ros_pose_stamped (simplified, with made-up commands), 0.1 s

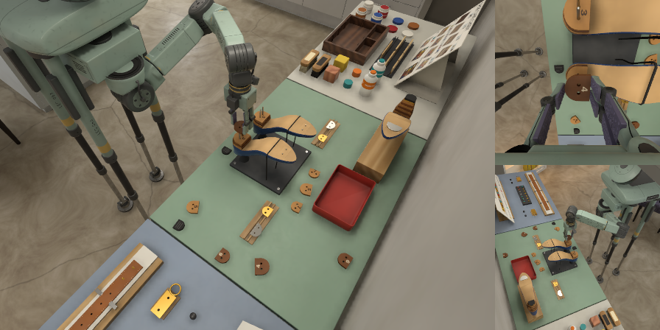R 596 116 996, 0 0 -100, 100 0 0, 43. Base. Camera 1014 -433 1732, -34 47 -82, 82 58 0
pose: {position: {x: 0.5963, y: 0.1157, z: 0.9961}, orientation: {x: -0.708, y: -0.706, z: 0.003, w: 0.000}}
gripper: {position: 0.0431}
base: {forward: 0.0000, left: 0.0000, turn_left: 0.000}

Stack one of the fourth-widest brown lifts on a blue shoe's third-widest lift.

pose: {position: {x: 0.5963, y: 0.1157, z: 0.9871}, orientation: {x: -0.709, y: -0.706, z: 0.003, w: 0.000}}
gripper: {position: 0.0351}
base: {forward: 0.0002, left: -0.0001, turn_left: 0.000}
